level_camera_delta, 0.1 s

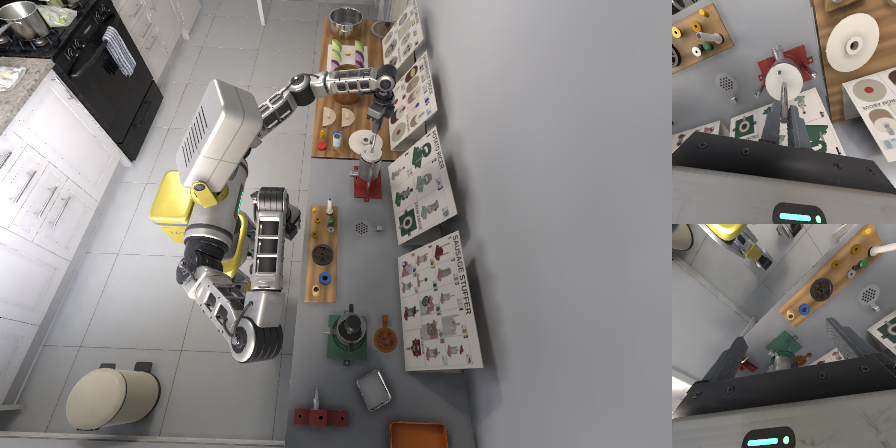R -120 781 370, 0 100 1, 53 -1 85, 110. L 180 821 859, 0 100 0, 56 1 83, 11. Base. Camera 1161, 3 88 48, 100 -3 0

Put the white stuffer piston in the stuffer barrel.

R500500500 L501504500501501499489
